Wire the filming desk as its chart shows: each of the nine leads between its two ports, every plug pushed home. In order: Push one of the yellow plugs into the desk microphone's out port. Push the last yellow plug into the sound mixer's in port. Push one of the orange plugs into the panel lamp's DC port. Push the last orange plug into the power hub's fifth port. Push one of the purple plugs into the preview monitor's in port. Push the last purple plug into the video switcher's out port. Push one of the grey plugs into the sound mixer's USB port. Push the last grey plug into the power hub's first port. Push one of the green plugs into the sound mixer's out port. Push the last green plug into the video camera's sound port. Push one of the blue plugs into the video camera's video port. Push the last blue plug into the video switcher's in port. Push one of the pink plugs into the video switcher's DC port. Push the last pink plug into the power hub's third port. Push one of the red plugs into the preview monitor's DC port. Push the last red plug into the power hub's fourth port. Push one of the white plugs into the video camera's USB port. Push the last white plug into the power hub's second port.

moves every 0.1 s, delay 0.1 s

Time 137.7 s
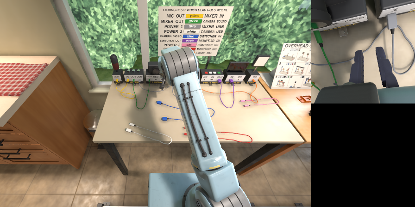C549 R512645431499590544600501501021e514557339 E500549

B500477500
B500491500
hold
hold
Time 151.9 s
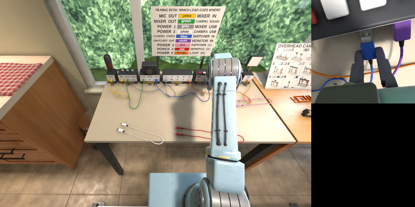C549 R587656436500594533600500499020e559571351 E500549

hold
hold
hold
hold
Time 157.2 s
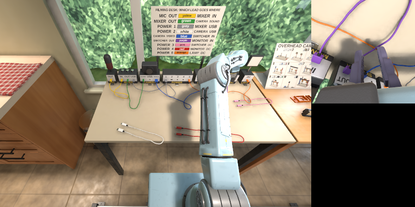C549 R608647416501600500434500425023e554579356 E500549

R514501492500543500500e499512505
R514501492500542500500
R515502491500543500500
R514502491500543500500
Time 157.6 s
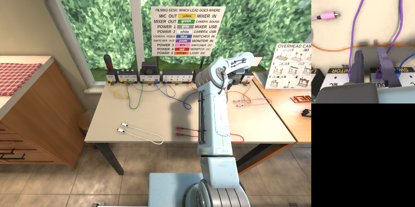C549 R614648412501600500402500481023e554584357 E500549

R514501492498543500500
R513501492495541502500
R513502492493539504500
R513502492492538506500
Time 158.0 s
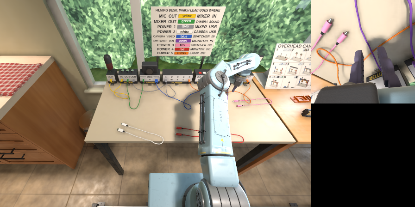C549 R621648408497600495414500551023e558590359 E500549

R512501492492536508500
R511501492493535510500
R511501493494534510500
R516507490496529510500
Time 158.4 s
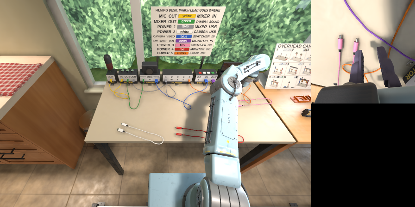C549 R626649404480597490454500589023e573595357 E500549

R520512488498522508500
R519513488499513505500
R514511491
R506506495
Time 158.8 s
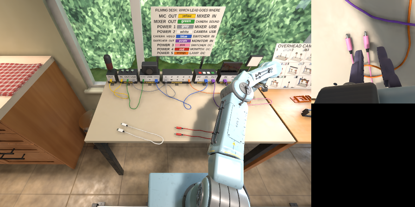C549 R633653399468594494481500598023e585600354 E500549

R502502498500500500500
hold
hold
R501502501500500497490e493505503
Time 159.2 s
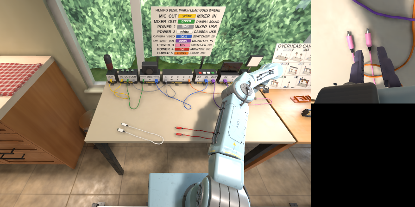C549 R635654399468594494481500598023e586601353 E500549

R502504501501500494500
R502505502502500491500
R503505502502501489500
R503506502502501489500
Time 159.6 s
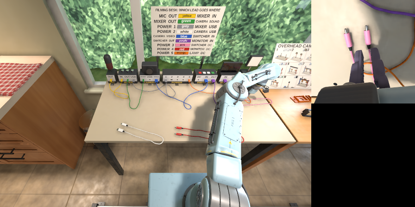C549 R635656399475597495481500598013e581602355 E500549

R504507502502501489500
R504506502502501488500
R503507502502500489500
R502510501501500492500
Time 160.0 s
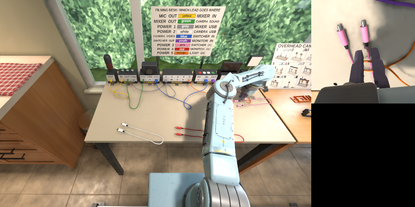C549 R637659400494600499483500599013e571604359 E500549

R501514501500500496500
R500514501500500498500
R500511500
hold
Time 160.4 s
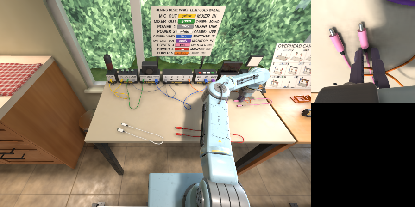C549 R638664400500600500483500599013e567608360 E500549

hold
R500500500
R500500500500500500487
hold
hold
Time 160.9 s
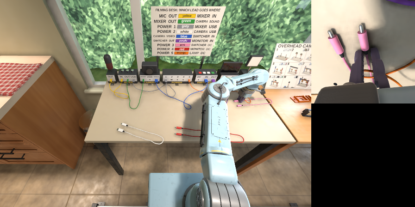C549 R638665400500600500483500599013e567609360 E500549

hold
hold
hold
R503499499
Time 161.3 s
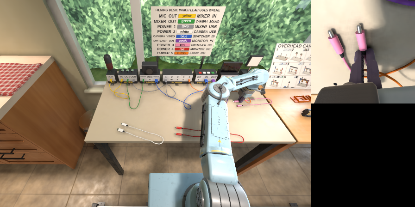C549 R638665400500600500483500599005e567609360 E500549

R509498498
R516498497
R521499496
R522500495
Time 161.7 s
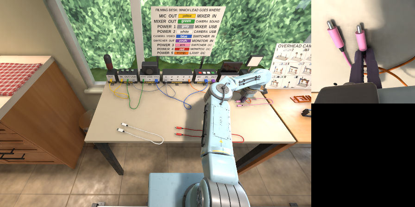C549 R640664400500600500483500599005e571609359 E500549

R518501496
R511501498
hold
R501500500
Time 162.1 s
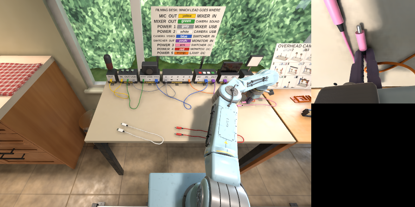C549 R649664398500600500483500599005e579609357 E500549

hold
hold
R500500500500500500510
R500500500500500500509
hold
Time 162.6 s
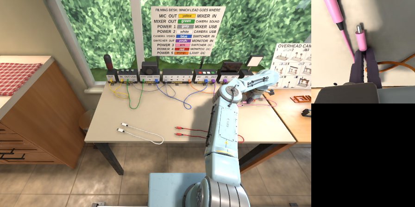C549 R649665398500600500483500599007e579609357 E500549

hold
R500495500
R500486500
R500476500
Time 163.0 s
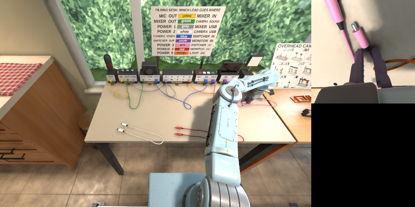C549 R649664398500600500483500599015e579609357 E500549

R500467500
R500466500
R500474500
R500485501
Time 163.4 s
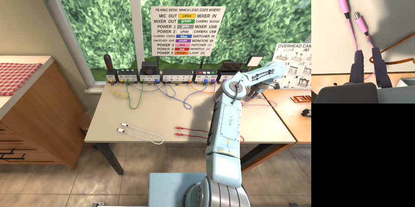C549 R649651398500600500483500598015e580601356 E500549

hold
hold
hold
hold
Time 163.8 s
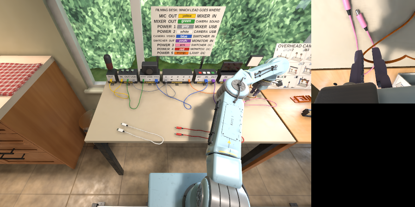C549 R649647398500600500483500598015e580599355 E500549

B500497500
B500486500
B500471500
B500457500
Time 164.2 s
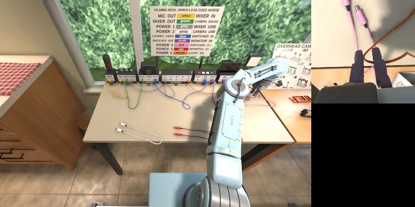C549 R650647398501600500483500598015e579599355 E500549

B500449500
R500500500 B500447500
B500451500
B499458500
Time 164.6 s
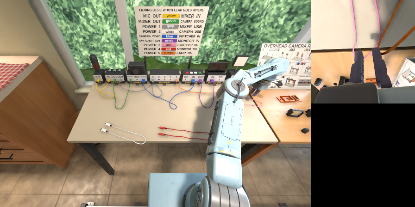C549 R649647398500600500483500599015e577599355 E500549

B499471500
B501486500
hold
hold
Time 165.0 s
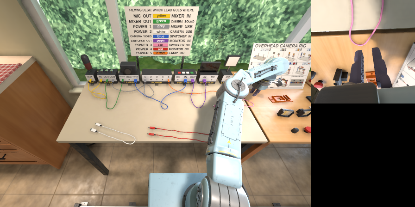C549 R649647398500600500483500598015e580599355 E500549

hold
hold
hold
R499500499500493500500
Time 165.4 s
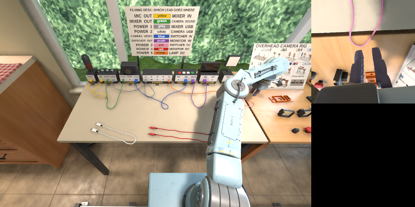C549 R649647398500600500483500598015e580599355 E500549

R499500499500485500500
R497500499500475500500
R494500499500466500500
R492500500500461500500
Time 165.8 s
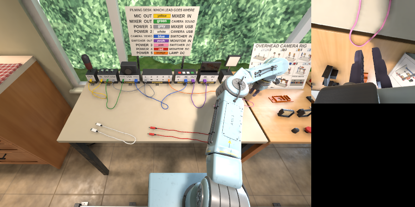C549 R648647398500600500455500589015e579597355 E500549

R493500500500458500503
R493501500500456500500
R492500500500456500500e494488499
R491500500499456500500e494489499
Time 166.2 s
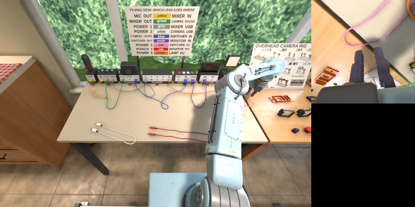C549 R645648398500600500410500544018e576591355 E500549

R492500500499456500500e495488498
R493501499500456500500e498487498
R492501499500456501500
R492500500500456501500
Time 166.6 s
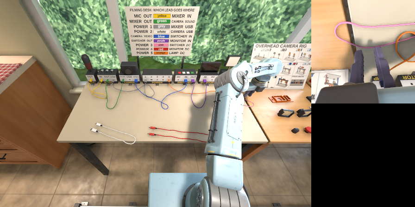C549 R641648398501600500403501478018e573585354 E500549

R492500500500456500500
R492500499500456500500
R492501500499456500503
R493500500499456500500
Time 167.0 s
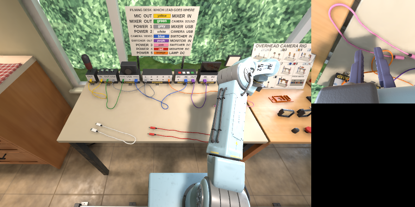C549 R637648397500600500438500422018e573578352 E500549

R492500500500455500500
R492500499500456500500e499488495
R492500499500456500500
R492501500500456500500
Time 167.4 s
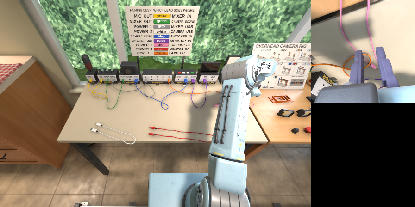C549 R634648397500600500501500400021e573573349 E500549

R493500499500456500500
R492501500499456500500
R491501500500456500500
R492500500500456500500
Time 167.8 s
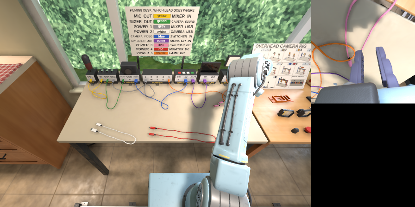C549 R631649397500600500557499418021e575568346 E500549

R492500499500457500500
R492501500500457500500
R492501500500456500500
R493500500500456500500
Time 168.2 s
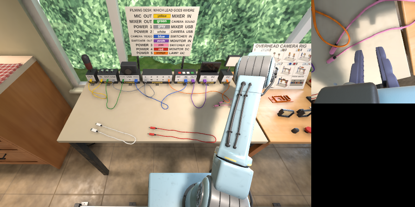C549 R627649397500600500598500480021e578563342 E500549

R493500499501456500500e505493493
R492501499502457501500
R491500500503457502500
R493500500504457503500
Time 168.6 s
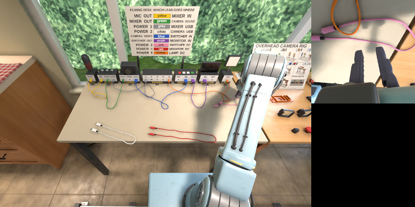C549 R623649397499600502589500545021e581560338 E500549

R493501499504458504500
R493501500505460506500
R492500500505461509500
R493500500504462512500
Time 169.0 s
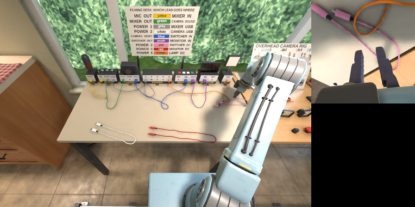C549 R620649397489599505545500589021e588558333 E500549

R492501500503465513500
R488506499502470512500
R484510499500475510500
R483511499500485506500
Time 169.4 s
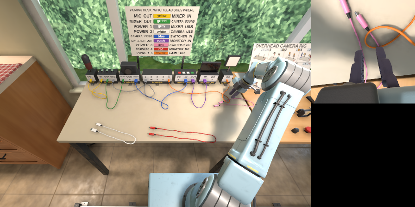C549 R615651397471596499496500600021e598564331 E500549

R485511500500495503500
R491506499500499501500
R497503500
hold
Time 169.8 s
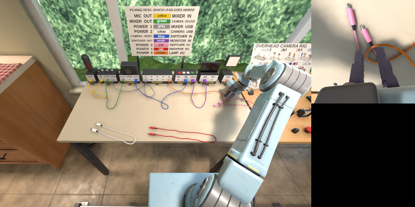C549 R610654396467594495486500599021e599567333 E500549

hold
R500492500
R500485500
R500482500
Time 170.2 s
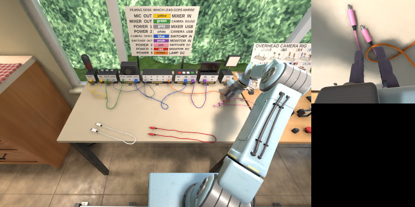C549 R610653396467594495487500599021e598566332 E500549

R500485500
R500492500
hold
R500500500
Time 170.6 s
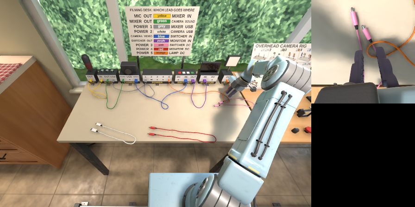C549 R610647397467594495487500599021e598563331 E500549

hold
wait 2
B500496500
B500485500
B500473500
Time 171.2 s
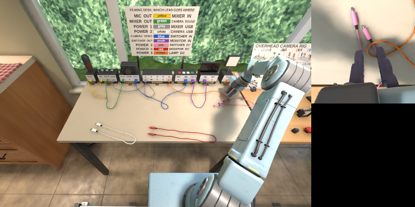C549 R610647396467594495487500599021e598563331 E500549

B499468500
B499474500
hold
hold
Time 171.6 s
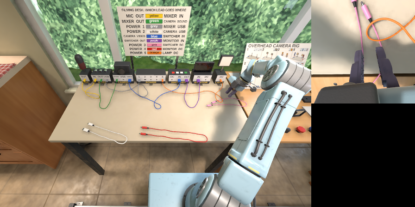C549 R610647397467594495487500599021e597564331 E500549

hold
hold
hold
hold
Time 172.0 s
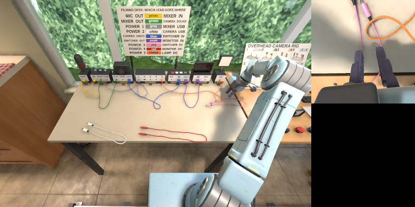C549 R610647396467594495487500599021e597563331 E500549

R493503501500495500500
R484507502500489500500
R474512502500483500500
R470514501500481500500
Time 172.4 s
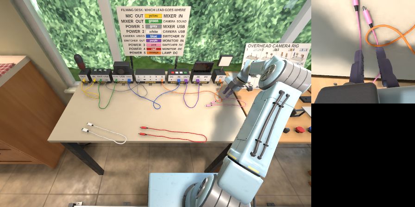C549 R606649397467594493479500598021e596564332 E500549

R475513500500487500500
R483510500500494500500
R492506500
hold
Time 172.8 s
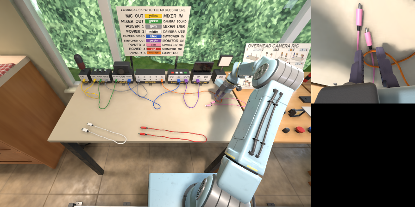C549 R596654397470594487460500591021e593565335 E500549

hold
hold
hold
R497507499501500498497
R494515498502500495500
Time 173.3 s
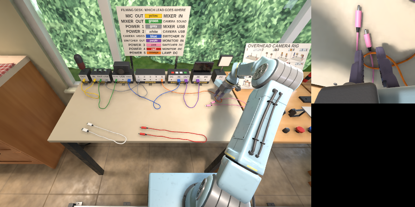C549 R595655397470594487460500592021e593565336 E500549

R494518498
R498516499
R500513501
R499509502
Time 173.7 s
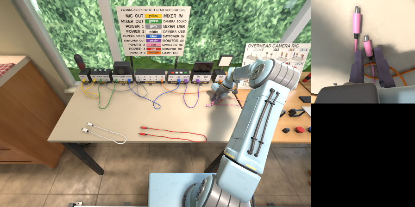C549 R593661396474596488460500592018e591566337 E500549

R499505501
hold
R500500500
R500500500500500500482
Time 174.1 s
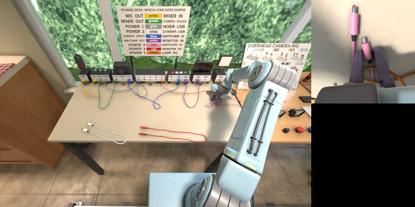C549 R593664397474596488460500592018e592568338 E500549

hold
hold
hold
hold
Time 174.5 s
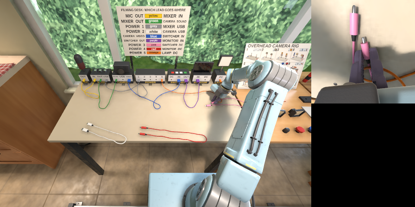C549 R593664397474596488460500592011e592568338 E500549

hold
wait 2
R500491500
R499480501500501499500
R491470504501507497500
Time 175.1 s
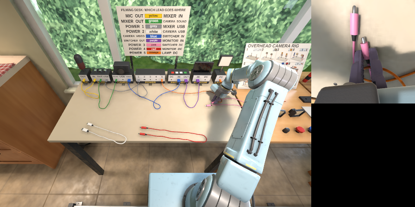C549 R593663397474596488460500592010e592567337 E500549

R481466509502516495500
R469472514502525492500
R461481517501533489500
R456489519500536489500
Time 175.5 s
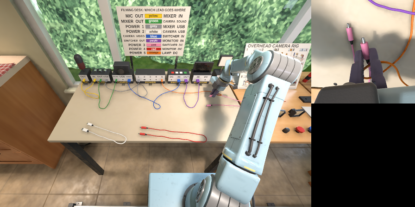C549 R585650401479598496482500598010e582556335 E500549

R457494518499536490500
R456498519498538492500
R452500520498540494500e446506514
R452502520501540499500e453507511
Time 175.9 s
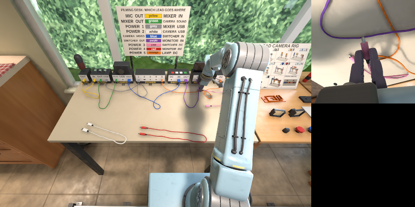C549 R566647409493600502538501593010e560552339 E500549

R452502521505540504500
R455503520508539506500
R456505519510537506500
R457508518511535505500
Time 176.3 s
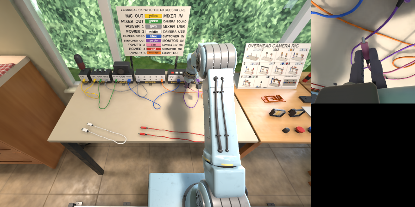C549 R545648417493599511584499555010e542554342 E500549

R460509519512534504500
R468512526510527503500
R479513532507518501500
R490513529504510500500
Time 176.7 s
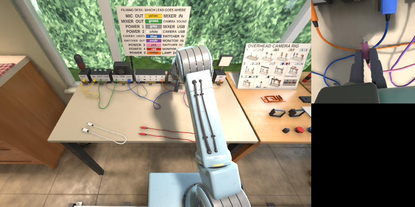C549 R530651425496596528599500513010e526558343 E500549

R496508520
R500504511
R501502504
hold
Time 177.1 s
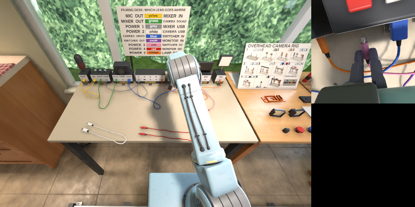C549 R526656436500594533600500500010e522568348 E500549

hold
hold
hold
hold
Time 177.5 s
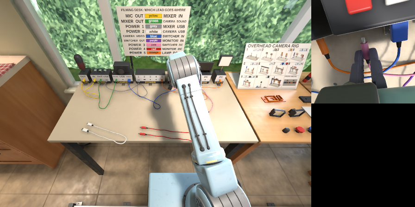C549 R526656436500594533600500500010e522568348 E500549

hold
hold
hold
hold
